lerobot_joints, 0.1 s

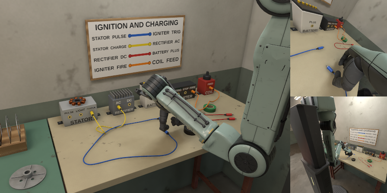R joints -21 -6 119 -42 -111 83, 444 -3 38, 6 -1 -100, 22 -98 3, 12, tips 22 35 128, 24 78 131, 8 52 89, -13 48 80. Torso joints 675. Base. Camera -225 502 562, 79 -45 -42, -49 -87 1
{"j1.pos": -20.9, "j2.pos": -5.5, "j3.pos": 119.2, "j4.pos": -41.8, "j5.pos": -110.8, "j6.pos": 82.7, "grip.pos": 10, "thumb_x.pos": 22.4, "thumb_y.pos": 34.7, "thumb_z.pos": 128.4, "index_x.pos": 23.6, "index_y.pos": 78.5, "index_z.pos": 130.8, "middle_x.pos": 8.0, "middle_y.pos": 52.5, "middle_z.pos": 89.3, "ring_x.pos": -13.3, "ring_y.pos": 48.4, "ring_z.pos": 79.9, "t1.pos": 674.8, "forward.pos": 0.0, "left.pos": 0.0, "turn_left.pos": 0.0}

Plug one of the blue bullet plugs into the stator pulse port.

{"j1.pos": -21.1, "j2.pos": -5.1, "j3.pos": 118.0, "j4.pos": -42.2, "j5.pos": -110.9, "j6.pos": 83.4, "grip.pos": 10, "thumb_x.pos": 22.0, "thumb_y.pos": 33.8, "thumb_z.pos": 128.5, "index_x.pos": 23.6, "index_y.pos": 78.3, "index_z.pos": 130.8, "middle_x.pos": 8.0, "middle_y.pos": 52.5, "middle_z.pos": 89.5, "ring_x.pos": -13.1, "ring_y.pos": 48.3, "ring_z.pos": 79.5, "t1.pos": 674.7, "forward.pos": 0.1, "left.pos": 0.0, "turn_left.pos": 0.0}
